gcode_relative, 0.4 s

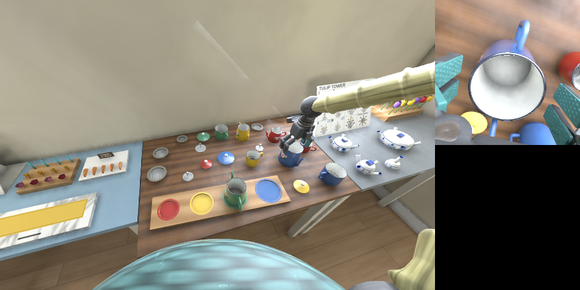R 687 -402 900, 0 -1 -100, 26 -97 1, 112. Base. Camera 131 -3 1489, 70 -2 -71, -3 -100 0

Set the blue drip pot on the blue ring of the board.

G91 G1 X-0.3 Y0.6 Z-5.5
